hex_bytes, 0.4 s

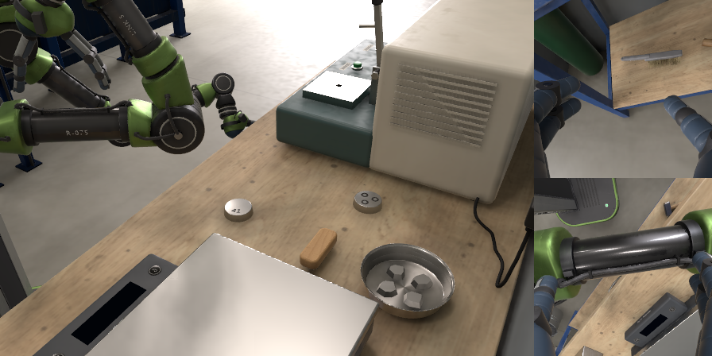R -372 361 817, -1 100 0, 99 1 15, 126, tips 0 -75 146, 12 74 147, -12 74 147. L -28 841 1362, 75 61 -24, -58 45 -68, 82, tips 0 50 146, 12 -49 147, -12 -49 147. Camera 1541, -1 58 82, 100 2 0

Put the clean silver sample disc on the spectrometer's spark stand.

7457F37F68058058F3000800800800800800800800800800C397844F985CB8B76755B80086B7FB8007AF7FF8007AF7FF
